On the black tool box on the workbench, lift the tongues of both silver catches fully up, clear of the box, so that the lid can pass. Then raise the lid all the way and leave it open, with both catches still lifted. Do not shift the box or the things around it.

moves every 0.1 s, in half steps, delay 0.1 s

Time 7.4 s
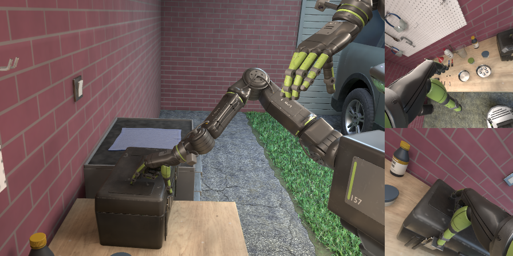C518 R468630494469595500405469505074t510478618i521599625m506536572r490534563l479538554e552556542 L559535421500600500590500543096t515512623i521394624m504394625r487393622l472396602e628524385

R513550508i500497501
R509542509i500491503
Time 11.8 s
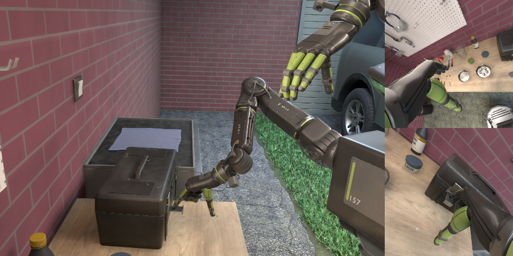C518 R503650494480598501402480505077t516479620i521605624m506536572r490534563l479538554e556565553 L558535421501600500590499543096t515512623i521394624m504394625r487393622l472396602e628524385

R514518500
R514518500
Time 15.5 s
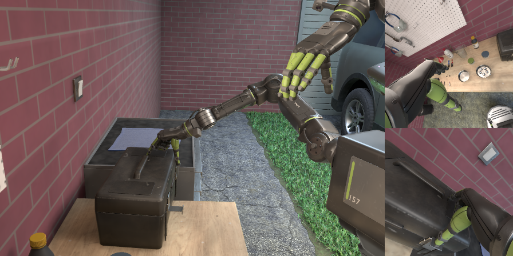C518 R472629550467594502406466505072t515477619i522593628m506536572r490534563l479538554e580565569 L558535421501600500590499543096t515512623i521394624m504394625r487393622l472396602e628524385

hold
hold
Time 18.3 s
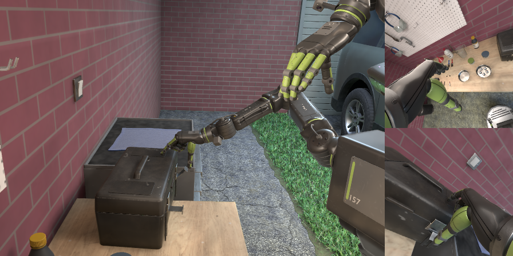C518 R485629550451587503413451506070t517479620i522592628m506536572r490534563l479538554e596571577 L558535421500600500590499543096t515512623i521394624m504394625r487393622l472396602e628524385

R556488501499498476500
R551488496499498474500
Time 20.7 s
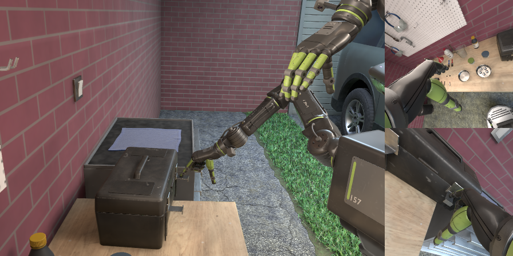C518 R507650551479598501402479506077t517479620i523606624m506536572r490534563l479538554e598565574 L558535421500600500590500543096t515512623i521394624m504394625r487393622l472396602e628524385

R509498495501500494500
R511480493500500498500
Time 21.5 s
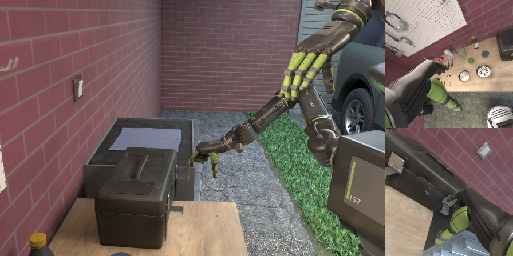C518 R508638543463593502407463506069t517479620i523590628m506536572r490534563l479538554e607567576 L558535421500600500590500543096t515512623i521394624m504394625r487393622l472396602e628524385

R482474448502500534500
R478476447502500534500
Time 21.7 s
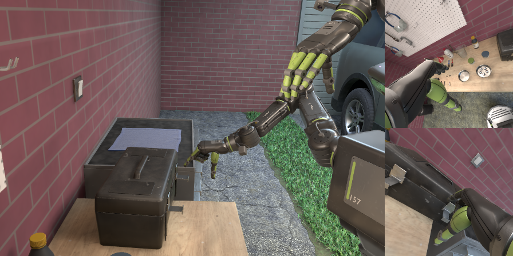C518 R506634538452588503412452506069t517479620i523590628m506536572r490534563l479538554e607573578 L558535421500600500590500543096t515512623i521394624m504394625r487393622l472396602e628524385

R474478449502500532500
R469482454502500530500
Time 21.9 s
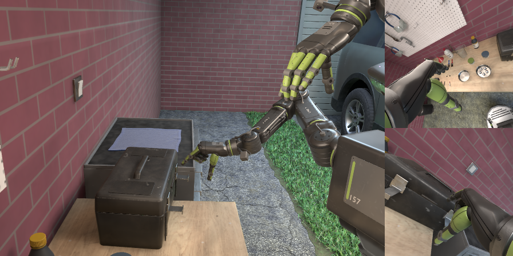C518 R504632534444583503418444505069t517479620i523590628m506536572r490534563l479538554e603579580 L558535422500600500590500543096t515512623i521394624m504394625r487393622l472396602e628524385

R465488460503500529500
R464492465503500527500
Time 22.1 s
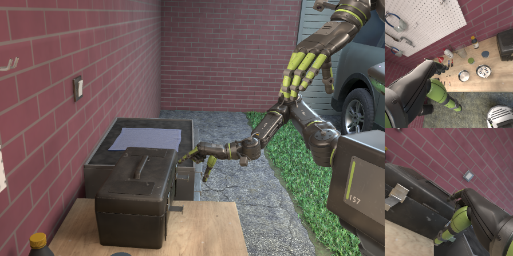C518 R500629528432573504427432505069t517479620i523590628m506536572r490534563l479538554e597584580 L558535421500600500590500543096t515512623i521394624m504394625r487393622l472396602e628524385

R471494472502500520500
R480496480501500512500
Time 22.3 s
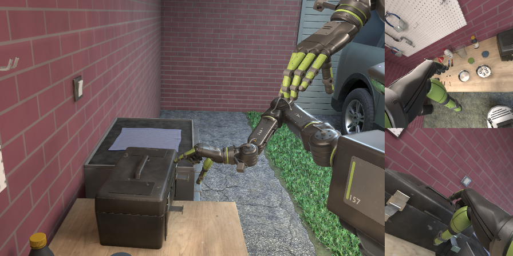C518 R495628524425566505434425504069t517479620i523590628m506536572r490534563l479538554e590588579 L558535421500600500590500543096t515512623i521394624m504394625r487393622l472396602e628524385

R491496489501500506500
hold
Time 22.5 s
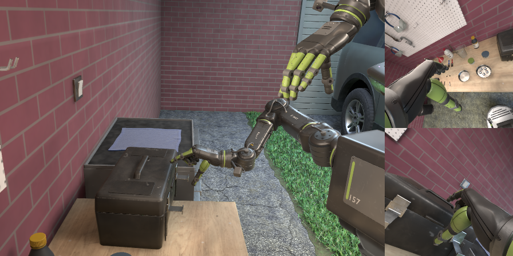C518 R493628522422563505438422504069t517479620i523590628m506536572r490534563l479538554e586590578 L558535421501600500590499543096t515512623i521394624m504394625r487393622l472396602e628524385

hold
hold
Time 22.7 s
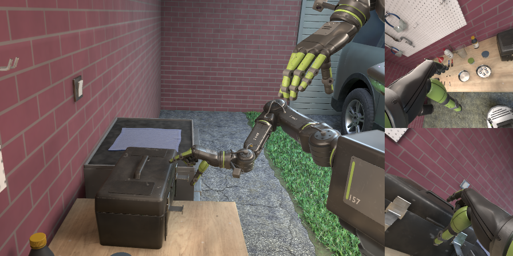C518 R492628522421562505439421504069t517479620i523590628m506536572r490534563l479538554e585590578 L558535421501600500590499543096t515512623i521394624m504394625r487393622l472396602e628524385

Rt498514505i498510497m499504519r500501518l501496511
Rt498509503i498516496m499541550r498527552l500504539
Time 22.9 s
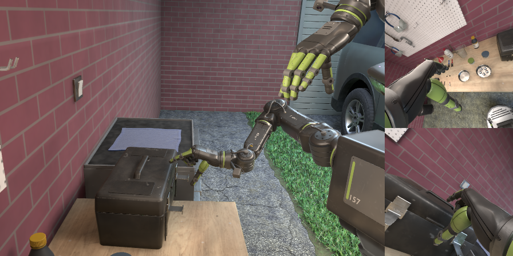C518 R492628522421562505438421504069t517479620i523590628m506536572r490534563l479538554e585590578 L558535421500600500590499543096t515512623i521394624m504394625r487393622l472396602e628524385

Ri499514496m499564550r494570556l495537553
Ri500507498m499559531r498570537l489567537
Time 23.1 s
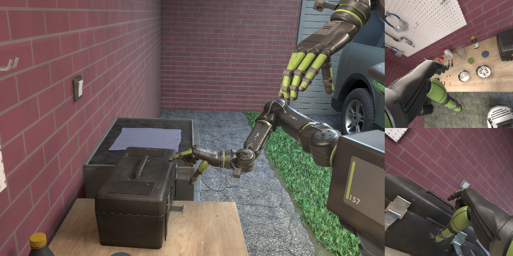C518 R492628522421562505438421504066t516485622i522595627m505536583r490533573l480535560e585590578 L558535421501600500590499543096t515512623i521394624m504394625r487393622l472396602e628524385

R502498498l492562510
Rm499515499r501516498
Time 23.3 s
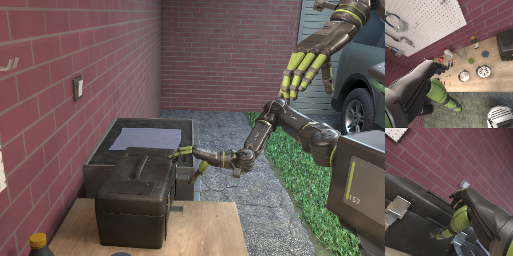C518 R492628522422562505438421504095t516488623i521605624m505590626r486590624l474568610e585590578 L558535421501600500590499543096t515512623i521394624m504394625r487393622l472396602e628524385

Rm500509499r500505499l501511494
Rm500506500
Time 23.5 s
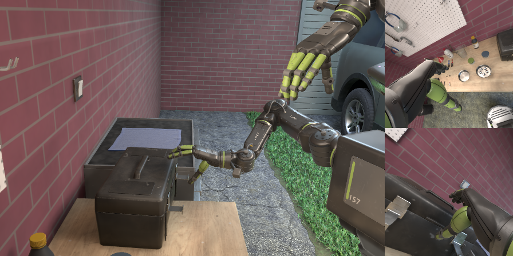C518 R492628522421562505438421504096t515488623i521606624m504600626r488604622l472599605e585590578 L558535421501600500590499543096t515512623i521394624m504394625r487393622l472396602e628524385

hold
hold
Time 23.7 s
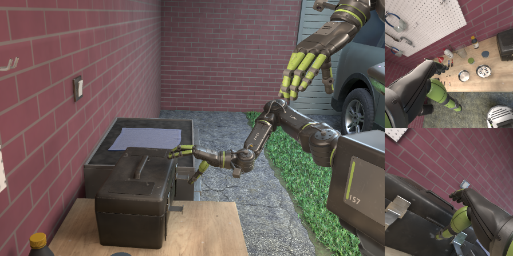C518 R492628522422562505438421504096t515488623i521606624m504605625r487606622l472600605e585590578 L558535421501600500590499543096t515512623i521394624m504394625r487393622l472396602e628524385

R492508497t500506502i500496501m500497500r500497500l499497502
R482518496t500509502i500491502m500495500r500495500
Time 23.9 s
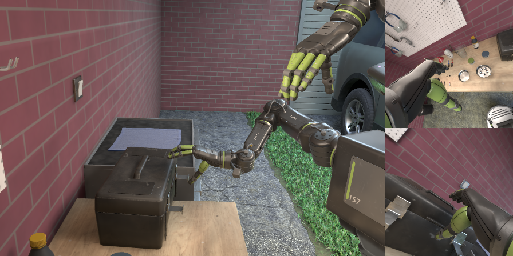C518 R492628522421562505438421504096t515488623i521606624m504606626r487606622l473601604e585590578 L558535421501600500590499543096t515512623i521394624m504394625r487393622l472396602e628524385

R472526499i500492501
R468526500m500495500r500496500l500499500
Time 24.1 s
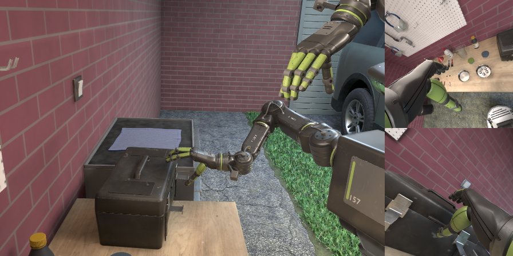C518 R491630521422562505438421504095t515492624i521602625m504604625r487604622l472599605e583591578 L558535421500600500590500543096t515512623i521394624m504394625r487393622l472396602e628524385

R466520502m500495500r500496500
R468510502t500501500m500499500r500496500
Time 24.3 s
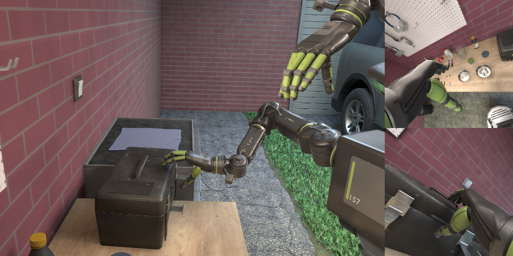C518 R486634522422562505438421504087t515497625i521597625m504600625r487601622l472597606e580593577 L558535421501600500590499543096t515512623i521394624m504394625r487393622l472396602e628524385

R470502500t500507501i500496501m500499500
R474498501t499500500i500500501m500499500l501498501
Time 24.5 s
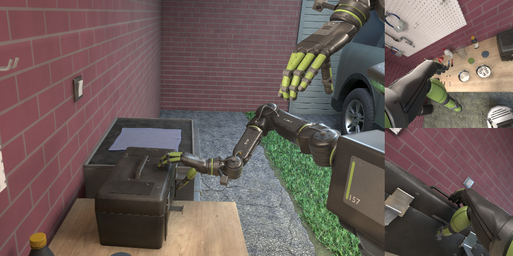C518 R482635522422562505438421504086t515497625i521597625m504599625r487598622l472597606e578594576 L558535421501600500590499543096t515512623i521394624m504394625r487393622l472396602e628524385

R484490500i500501500
R494482501t500498499
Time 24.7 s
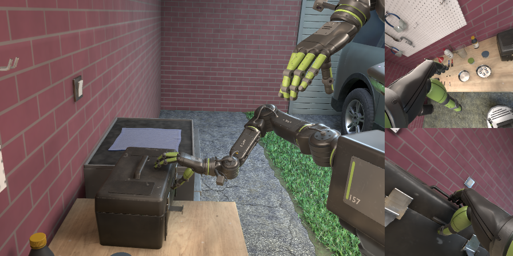C518 R480635522422562505438421504083t515499625i521595626m504598625r487597622l472597606e576595575 L558535421501600500590499543096t515512623i521394624m504394625r487393622l472396602e628524385

R498474500l500500501
R498460500500500500500t500502500l500501500
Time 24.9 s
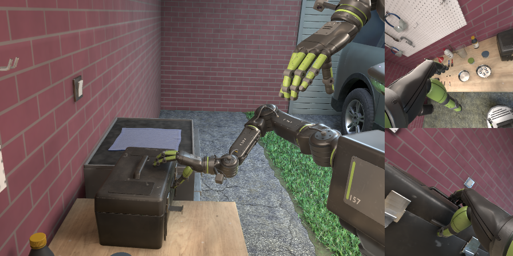C518 R479633522422562505438422504089t515494624i521597626m504598625r487597622l473595607e576595575 L558535421500600500590499543096t515512623i521394624m504394625r487393622l472396602e628524385

R496442500t500504501l500502499
R492430499500500498500t500506501
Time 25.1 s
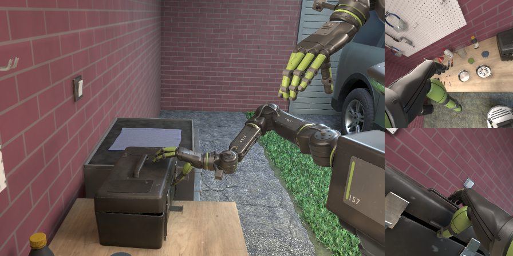C518 R478629522422562505438422504090t515492623i521597626m504597625r487597622l473596607e577594575 L557535421501600500590499543096t515512623i521394624m504394625r487393622l472396602e628524385

R484420498500500496500t500507502
R476416499498500496500t500508502
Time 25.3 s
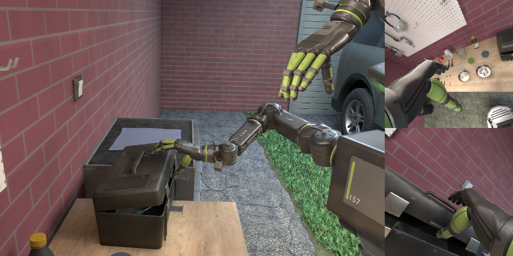C518 R477621522423563505437423504090t515492623i521597625m504597625r487597622l473595607e579593576 L558535421501600500590499543096t515512623i521394624m504394625r487393622l472396602e628524385

R468416502t500508502
R460420501500500498500t500509502l499503499
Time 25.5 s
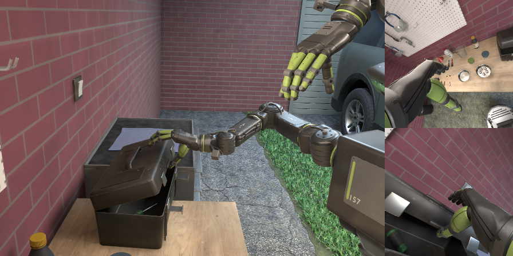C518 R474612522424565505435424504089t515493624i521597625m504597625r487597622l473595607e579593576 L558535421500600500590500543096t515512623i521394624m504394625r487393622l472396602e628524385

R454426501500500496500t500508501
R449430502500500496500t500508501
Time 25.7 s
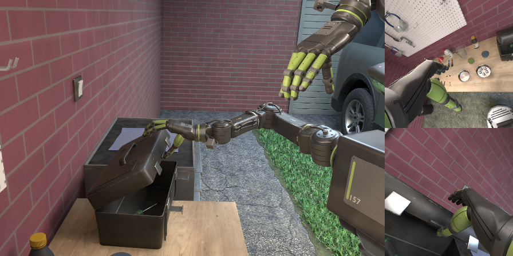C518 R470604523425566505434425504086t515496625i521597625m504597625r487597622l473596607e577593575 L558535421500600500590500543096t515512623i521394624m504394625r487393622l472396602e628524385

R447440502500500496500
R449450502t500504500
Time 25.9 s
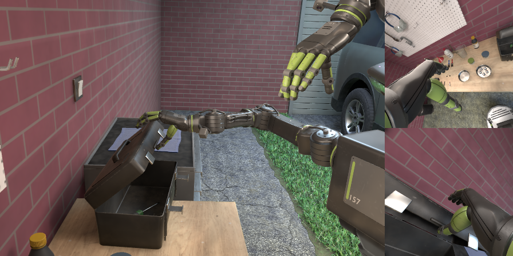C518 R464597523426567505433426504083t515500625i521597625m504597625r487597622l472598606e573594573 L558535421500600500590499543096t515512623i521394624m504394625r487393622l472396602e628524385

R455460503500500498500t500502500
R466470502t500501500
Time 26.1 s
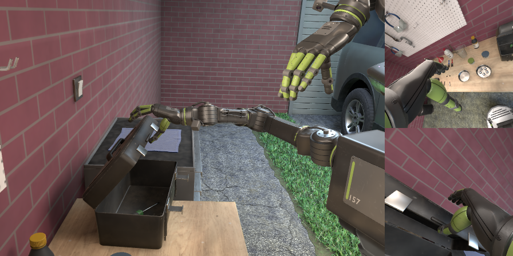C518 R458593523427568504432427504081t515501625i521597625m504597625r487597622l472598606e568595571 L558535421501600500590499543096t515512623i521394624m504394625r487393622l472396602e628524385

R482482500t500499500
R496492500t500499500
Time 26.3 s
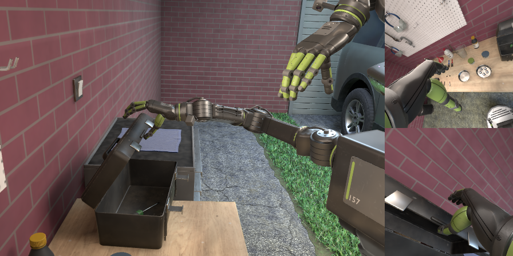C518 R455590523428569504431428504082t515501625i521597625m504597625r487597622l472598606e564596569 L557535421501600500590499543096t515512623i521394624m504394625r487393622l472396602e628524385

Rt500498500
Rt500498500
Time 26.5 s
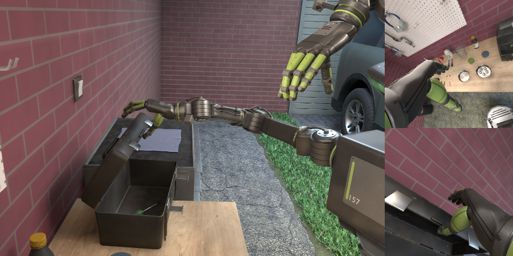C518 R454590524428569504431427504083t515500625i521597625m504597625r487597622l472598606e563596568 L557535421501600500590499543096t515512623i521394624m504394625r487393622l472396602e628524385

Rt500498500
Rt500499500
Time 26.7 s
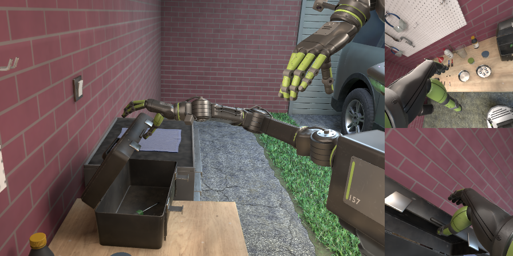C518 R454590524427569504432427504085t515498625i521597625m504597625r487597622l472598606e563596568 L558535421501600500590499543096t515512623i521394624m504394625r487393622l472396602e628524385

R502500498t500499500i500493500m500493500r500494500l500494502
R502502498i500488500m500488500r500489500l500490503
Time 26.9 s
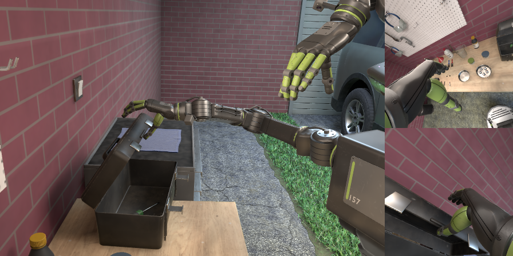C518 R454590524427569504432427504086t515497625i521597625m504597625r487597622l472598606e563596568 L558535421501600500590499543096t515512623i521394624m504394625r487393622l472396602e628524385

R502504498500500498500i500489500m500488500r500489500
R502502500t500499500i500489500m500488500r500489500l500486501
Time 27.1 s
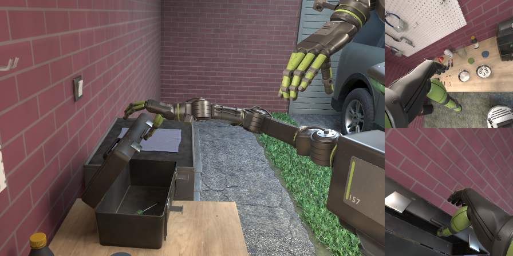C518 R454591524428569504431427504078t515495624i521588626m504589625r488590622l472590608e563596568 L558535421501600500590499543096t515512623i521394624m504394625r487393622l472396602e628524385

R498500500i500489500m500488500r500488500l500486501
R496500500i500489500m500488500r500488500l500487500
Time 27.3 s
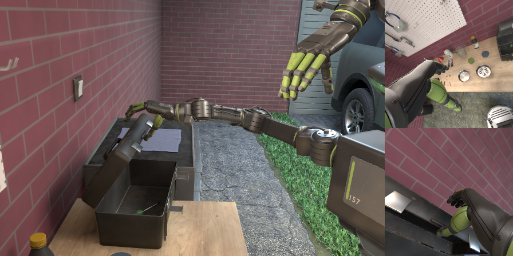C518 R454591524428569505431428504074t515495624i521584626m504584625r488585622l472586609e563596568 L558535421501600500590499543096t515512623i521394624m504394625r487393622l472396602e628524385

R496500498i500488500m500488500r500488500l500488500
R496500498500500498500i500487500m500488500r500487500l500488500
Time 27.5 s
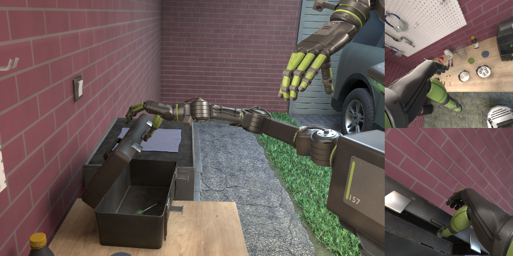C518 R454591524428569505431428504068t515493624i521577626m504576626r488577622l472576609e563596568 L558535421501600500590499543096t515512623i521394624m504394625r487393622l472396602e628524385

R496500500i500487500m500487500r500487500l501488500
R492500499t500503501i500495500m500497500r500494500l501497500
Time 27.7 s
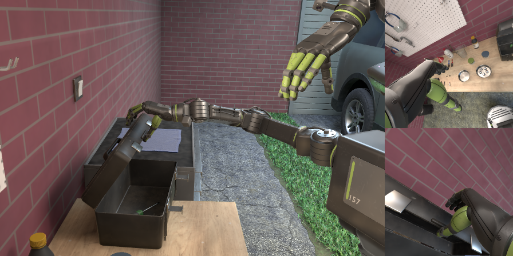C518 R453592524429570505430429504059t515493624i521567626m504567626r487568622l472567609e562597567 L558535421501600500590499543096t515512623i521394624m504394625r487393622l472396602e628524385

R488500501500500500500t500507501i500501499m500503499
R482494502500500498500t500512502i500501499m500504499l500503500
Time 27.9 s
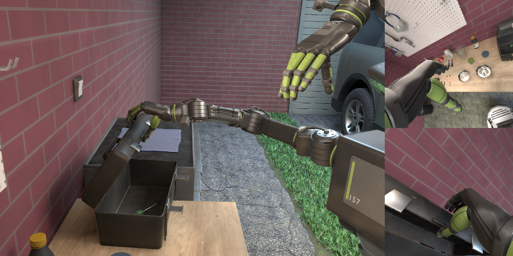C518 R451592524429570505430429504054t515494624i521563626m504564626r487563622l473564609e562597567 L558535421501600500590499543096t515512623i521394624m504394625r487393622l472396602e628524385

R474488501t500513502i500499499m500501499
R464486502498500498500t500511501i500497499m500498500r500499500l500499500
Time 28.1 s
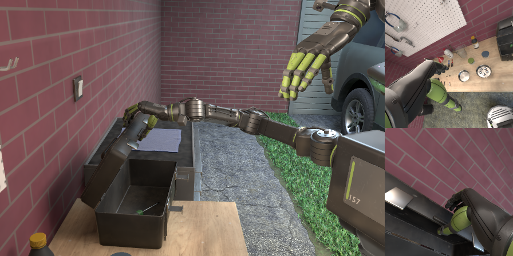C518 R450592524430571505429429504053t515498625i521565625m504567625r487564622l473565609e560597566 L558535421501600500590499543096t515512623i521394624m504394625r487393622l472396602e628524385

R453486503t500506500i500495499
R443488503500500498500t500502500e458496465
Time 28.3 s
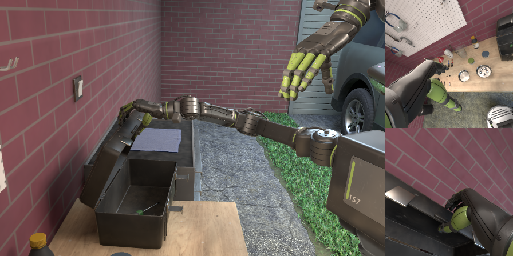C518 R444591524430572504428430505044t515506626i521564625m504566625r487563622l473565609e557597563 L558535421501600500590499543096t515512623i521394624m504394625r487393622l472396602e628524385

R435492504500500498500t500503499m500498499r500498500l500499500e455494458
R433496504500500498500t500499499i500499500m500499500r500498500l500498500e453494454
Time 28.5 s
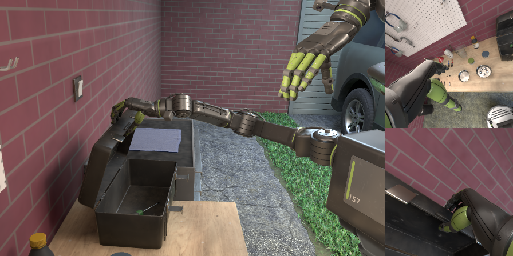C518 R437590525431572504428431504041t515507626i521562624m504565625r488563622l473564609e553597559 L558535421500600500590500543096t515512623i521394624m504394625r487393622l472396602e628524385

R435500504500502498500m500499500e454498450
R443502503500502498500t500502499i500496500m500496500r500495500l500495500e458496451
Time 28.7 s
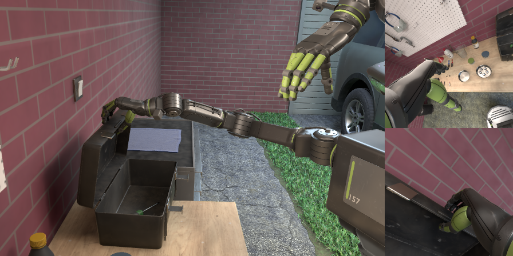C518 R432590525432573504427432504039t515509626i521562624m504564625r488562622l473564609e548597554 L557535421501600500590499543096t515512623i521394624m504394625r487393622l472396602e628524384

R451504502i500495500m500495500r500498500l500498500e465496456
R476502501500500500500t500508499i500492499m500492499r500496499l500497500e481496476
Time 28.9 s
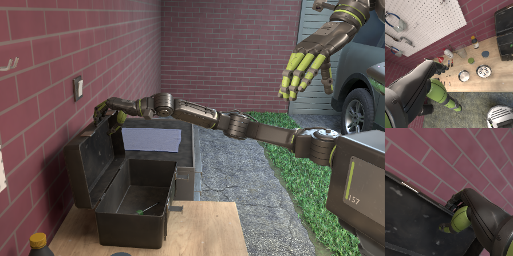C518 R425590525433574504426433505040t515508625i521561625m504563625r487562623l472562609e543596549 L557535421501600500590499543096t515512623i521394624m504394625r487393622l472396602e628524385

R498498500t500510499i499490499m500491499r500496498l500492500
Rt500511499i499489498m500491499l500490500
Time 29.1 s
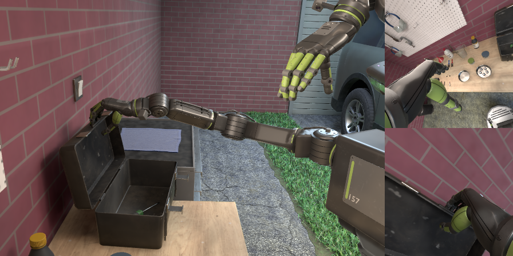C518 R421591525433574504426433505030t515513624i521558625m504558625r487560622l472560609e541595545 L557535421501600500590499543096t515512623i521394624m504394625r487393622l472396602e629523384

Rt501510499i499489498m500491499l500491500
Rt501507499i500490498m500492499
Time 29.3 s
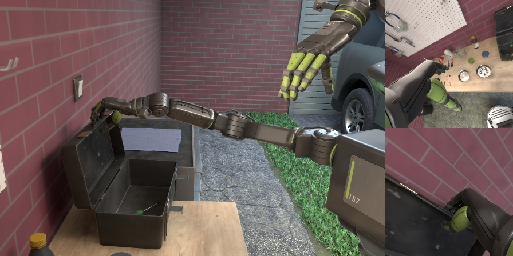C518 R421590525433574504426432505020t515520624i521554625m504555625r487557621l472552609e541595545 L558535421500600500590499543096t515512623i521394624m504394625r487393622l472396602e629523384

hold
Rt500502500
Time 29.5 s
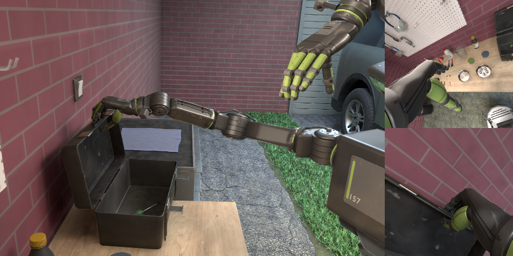C518 R421590525432573504427432505013t516524623i521552626m504553626r487556621l472550609e541595545 L558535421500600500590500543096t515512623i521394624m504394625r487393622l472396602e629523384

R502498500500500500500
hold
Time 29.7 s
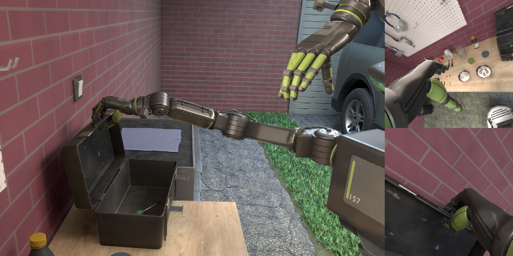C518 R421589525432573504427432505012t516525623i521551626m504552625r487556621l472549609e541595545 L558535421501600500590499543096t515512623i521394624m504394625r487393622l472396602e628523384

Rt500505499i499493497m500495498
R506502499t500506499i499491497m501493499
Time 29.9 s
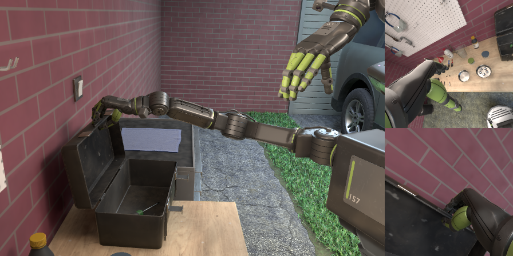C518 R421589525432573504427432505009t516525623i521549625m504550625r487556621l472549609e541595545 L557535421501600500590499543096t515512623i521394624m504394625r487393622l472396602e628523384

hold
Rt500502500i499493498m501495499
